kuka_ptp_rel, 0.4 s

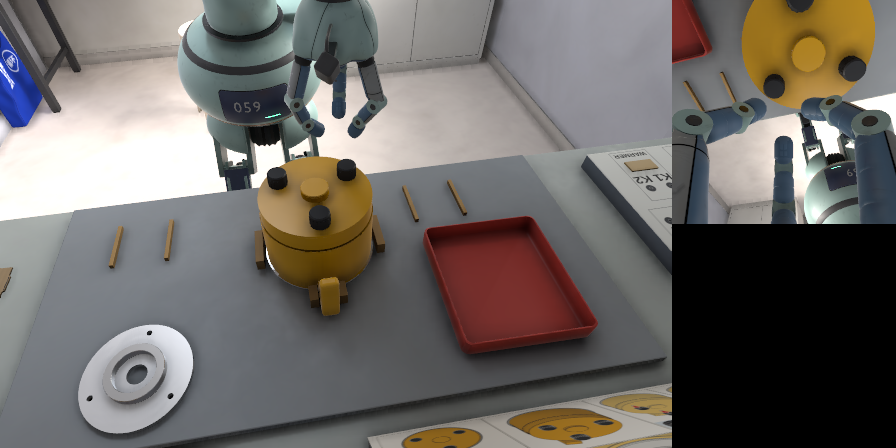R joints -15 15 105 -3 52 151, 436 119 212, 0 -1 -100, -69 -72 0, 35, tips 0 -25 146, 22 12 146, -22 12 146. Torso joints 273. Base. Camera 881 52 518, -66 9 -74, 16 99 -2

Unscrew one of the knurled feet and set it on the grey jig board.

PTP_REL {A1 -1.13, A2 1.92, A3 -1.91, A4 0.43, A5 0.09, A6 12.88}
